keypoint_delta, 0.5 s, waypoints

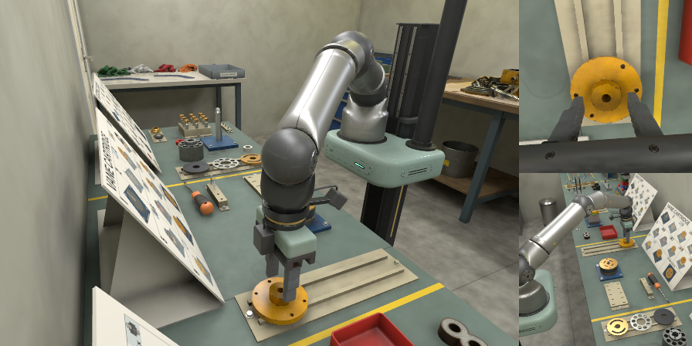R 44 390 415, 0 100 0, 42 0 -91, 50. Base. Camera 447, 1 42 91, 100 -2 0

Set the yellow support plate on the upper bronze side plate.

R501518499500499502500499502 B500500500
